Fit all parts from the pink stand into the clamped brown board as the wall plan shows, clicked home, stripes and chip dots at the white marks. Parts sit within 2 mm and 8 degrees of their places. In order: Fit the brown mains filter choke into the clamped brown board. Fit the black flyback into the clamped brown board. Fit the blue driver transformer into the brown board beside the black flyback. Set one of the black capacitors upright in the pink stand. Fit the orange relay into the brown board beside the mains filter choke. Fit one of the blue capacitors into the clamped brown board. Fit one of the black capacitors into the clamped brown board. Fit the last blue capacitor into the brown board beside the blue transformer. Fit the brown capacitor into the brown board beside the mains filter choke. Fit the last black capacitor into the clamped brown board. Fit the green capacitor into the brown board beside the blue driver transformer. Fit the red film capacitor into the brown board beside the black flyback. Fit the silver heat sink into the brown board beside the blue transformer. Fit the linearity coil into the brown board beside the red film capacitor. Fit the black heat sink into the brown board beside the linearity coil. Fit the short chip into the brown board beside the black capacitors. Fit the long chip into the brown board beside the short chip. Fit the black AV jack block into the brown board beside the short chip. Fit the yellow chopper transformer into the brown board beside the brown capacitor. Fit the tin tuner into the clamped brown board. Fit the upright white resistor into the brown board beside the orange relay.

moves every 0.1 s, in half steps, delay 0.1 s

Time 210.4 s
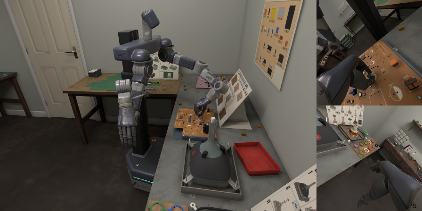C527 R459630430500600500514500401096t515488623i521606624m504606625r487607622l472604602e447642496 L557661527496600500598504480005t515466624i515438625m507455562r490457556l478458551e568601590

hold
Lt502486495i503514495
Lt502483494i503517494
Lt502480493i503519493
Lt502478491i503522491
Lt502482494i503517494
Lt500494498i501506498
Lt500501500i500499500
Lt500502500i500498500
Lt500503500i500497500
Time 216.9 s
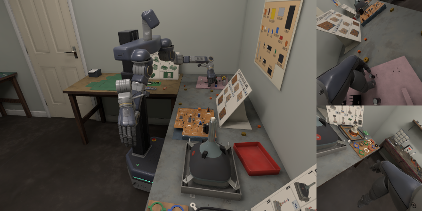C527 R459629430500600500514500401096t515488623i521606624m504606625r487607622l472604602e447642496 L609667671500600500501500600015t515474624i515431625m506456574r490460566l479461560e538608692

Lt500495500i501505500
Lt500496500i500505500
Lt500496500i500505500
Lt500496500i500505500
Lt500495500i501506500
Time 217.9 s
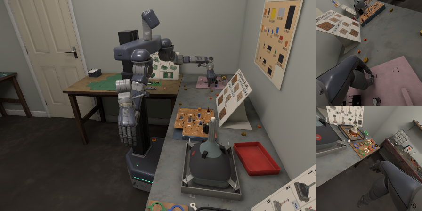C527 R459629430500600500514500401096t515488623i521606624m504606625r487607622l472604602e447642496 L608667671500600500502500600001t515465624i516442626m506456572r490460564l479461558e538608692

L498494500m500500497r500500497l501499497
L500488500m500500497
L500478500m500500497r500500497l500500498
L498470500m500500497l500500498
L498466502m500500497r500499497e498480508
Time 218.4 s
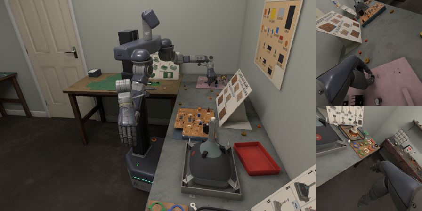C527 R459629430500600500514500401096t515488623i521606624m504606625r487607622l472604602e447642496 L608663671500600500502500600001t515465624i516442625m507456568r490460560l479461554e538607692

L498466500
L498478500m500500497l500499499
Lr499499499
hold
hold
L486490482m500499499r500499499l500499499
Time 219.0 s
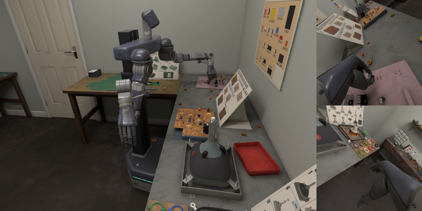C527 R460629430500600500514500401096t515488623i521606624m504606625r487607622l472604602e447642496 L608658671500600500502500600001t515465624i516442625m507456564r490458557l479459552e537604694

L473480460
L459480437500498500500e462510511
L451484421e458512511
L446490411500498500500e460516507
L442492409e462520503
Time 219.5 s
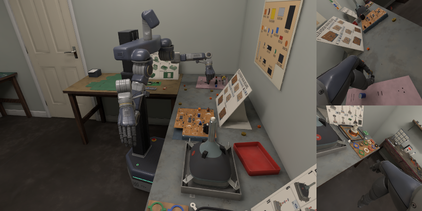C527 R459629430500600500514500401096t515488623i521606624m504606625r487607622l472604602e447642496 L601654658500600500501500600002t515465624i516442625m507455563r490458556l478458551e530606696

L442492407498498500500e470520499
L442494407498498500500e478518498
L442496407e486516496
L442496407498498500500e492516494
L442496409
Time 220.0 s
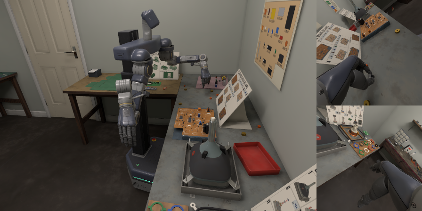C527 R459629430500600500514500401096t515488623i521606624m504606625r487607622l472604602e447642496 L585653632500600500500500600002t515465624i516442625m507455563r490458556l478458551e523611696

L442498409500498500500
L442498407500498500500
L442498407498498500500e530512485
L442500407498498500500
L442500407498498502500
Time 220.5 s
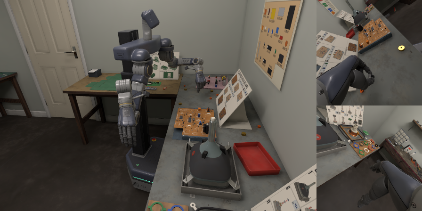C527 R459629430500600500514500401096t515488623i521606624m504606625r487607622l472604602e447642496 L569652606501600500498500600002t515465624i516442625m507455563r490458556l478458551e527615693

L442500409498496502500
L442500409
L442502407
L442504407500498500500
L442504409
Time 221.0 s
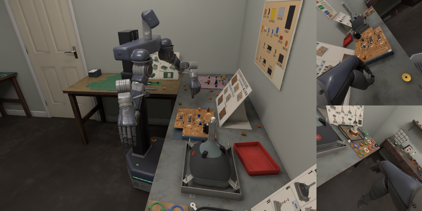C527 R459629430500600500514500401096t515488623i521606624m504606625r487607622l472604602e447642496 L553653579500600500496500600002t515465624i516442625m507455563r490458556l478458551e544622679

L442504409498496498500
L442506409
L444506413498498500500
L451508425
L461510439498498500500e513510424
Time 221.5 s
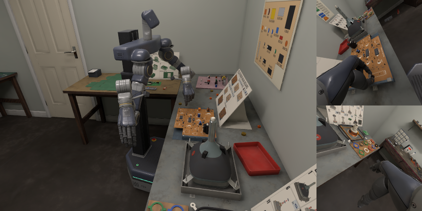C527 R459630430500600500514500401096t515488623i521606624m504606625r487607622l472604602e447642496 L537655554500600500493500600002t515465624i516442625m507455563r490458556l478458551e557632649

L471508455e507504444
L479508470t502487496
L486510482
L490512490
L496512496
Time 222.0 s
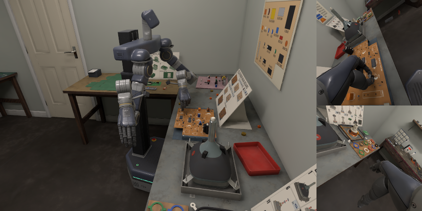C527 R459630430500600500514500401096t515488623i521606624m504606625r487607622l472604602e447642496 L530658542500600500492500600002t515465624i516442625m507455563r490458556l478458551e559635635

L498510500
hold
hold
hold
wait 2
L500500504
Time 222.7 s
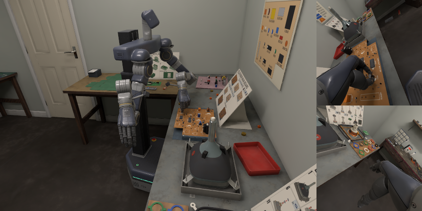C527 R459630430500600500514500401096t515488623i521606624m504606625r487607622l472604602e447642496 L530660541500600499492501600002t515465624i516442625m507455563r490458556l478458551e558635635

hold
L500498504
hold
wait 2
L498502502
hold
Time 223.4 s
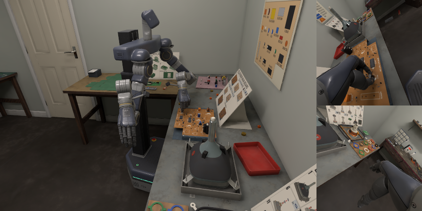C527 R459630430500600500514500401096t515488623i521606624m504606625r487607622l472604602e447642496 L530660541500600499492501600002t515465624i516442625m507455563r490458556l478458551e558635636

L500502502
L500502502
L500504502
L500506502
hold
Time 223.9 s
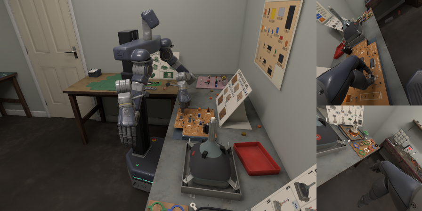C527 R459630430500600500514500401096t515488623i521606624m504606625r487607622l472604602e447642496 L530660541500600499492501600002t515465624i516442625m507455563r490458556l478458551e557636636

hold
hold
hold
L498504504t503481493i503517494
Lt503480492i503518493
L500508502i503519492
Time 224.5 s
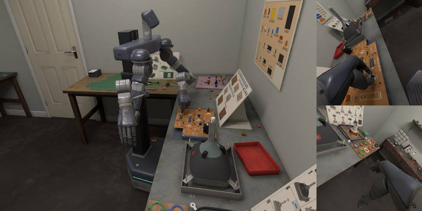C527 R459630430500600500514500401096t515488623i521606624m504606625r487607622l472604602e447642496 L530661541500600499493501600001t515464624i516442625m507455563r490458556l478458551e557636636

L500510502
hold
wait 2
Lt504477490i505523490
Lt504476490i505524490
L500510504
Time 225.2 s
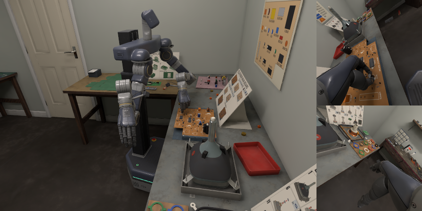C527 R459630430500600500514500401096t515488623i521606624m504606625r487607622l472604602e447642496 L530661541500600499493501600001t515464624i516442625m507455563r490458556l478458551e557636636

Li505524489
L500510504
hold
hold
L500512502t504474489i505526488
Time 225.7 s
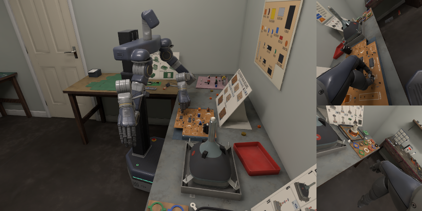C527 R459630430500600500514500401096t515488623i521606624m504606625r487607622l472604602e447642496 L530661541500600499493501600001t515464624i516442625m507455563r490458556l478458551e557636637

L500514502t504472488i505527487
L500516504i505528487
L500516504
hold
hold
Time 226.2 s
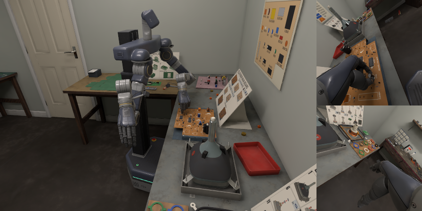C527 R459629430500600500514500401096t515488623i521606624m504606625r487607622l472604602e447642496 L530662541500600498492502600000t515464624i517442625m507455563r490458556l478458551e556637637

hold
hold
L500508502
L500502502
L500498502
L498496502
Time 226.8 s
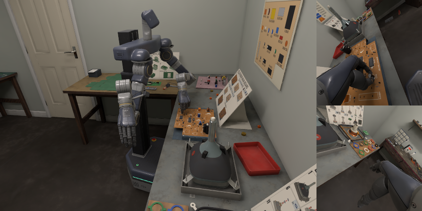C527 R459630430500600500514500401096t515488623i521606624m504606625r487607622l472604602e447642496 L530662541500600499492501600001t515464624i517442626m507455563r490458556l478458551e556636637

hold
hold
hold
Lt503485495i502515494
Lt500501500i500501500
Lt500501500i500499500
